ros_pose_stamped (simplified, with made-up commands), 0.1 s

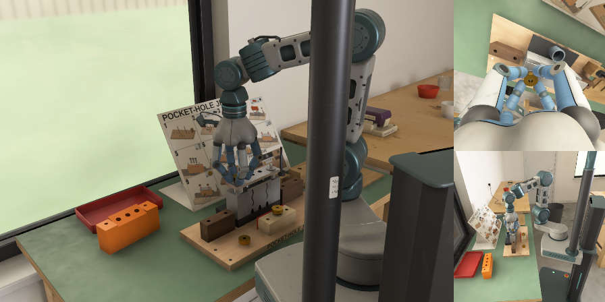R 398 142 141, 0 0 -100, -1 -100 0, 26, tips 0 -18 158, 22 0 158, 0 27 158, -22 0 158. Base. Camera -545 454 609, 89 -27 -37, -31 -95 -4
pose: {position: {x: 0.3983, y: 0.1415, z: 0.1412}, orientation: {x: 1.000, y: -0.004, z: 0.001, w: 0.000}}
gripper: {position: 0.0263}
thumb: {thumb_x: 0.0000, thumb_y: -0.0181, thumb_z: 0.1578}
index: {index_x: 0.0219, index_y: 0.0000, index_z: 0.1579}
middle: {middle_x: 0.0000, middle_y: 0.0272, middle_z: 0.1578}
ring: {ring_x: -0.0223, ring_y: 0.0000, ring_z: 0.1579}
base: {forward: 0.0000, left: 0.0000, turn_left: 0.000}

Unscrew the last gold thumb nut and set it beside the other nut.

pose: {position: {x: 0.3983, y: 0.1409, z: 0.1408}, orientation: {x: 0.974, y: 0.228, z: 0.001, w: 0.000}}
gripper: {position: 0.0107}
thumb: {thumb_x: 0.0000, thumb_y: -0.0143, thumb_z: 0.1577}
index: {index_x: 0.0200, index_y: 0.0000, index_z: 0.1568}
middle: {middle_x: 0.0000, middle_y: 0.0244, middle_z: 0.1564}
ring: {ring_x: -0.0201, ring_y: 0.0000, ring_z: 0.1567}
